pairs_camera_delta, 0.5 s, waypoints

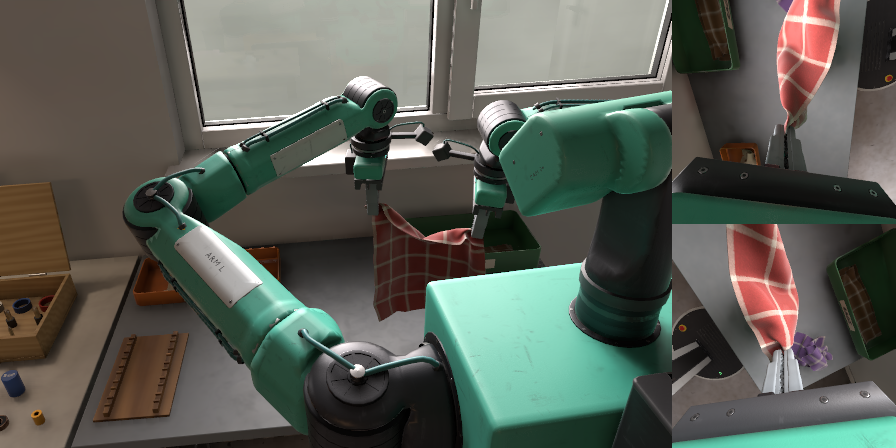R 258 10 1015, -4 77 64, 21 -62 76, 2. L 69 -32 1035, 7 80 59, -17 60 -78, 2. Base. Camera 829, -4 -85 -52

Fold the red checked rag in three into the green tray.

R: position x=-5 y=-58 z=+29 rotation rx=+1.8 ry=-13.1 rz=-10.2 grip=+2 | L: position x=-14 y=-35 z=-14 rotation rx=+4.2 ry=-12.7 rz=-7.0 grip=+1 | base forward=+0 left=+0 turn_left=+0.0
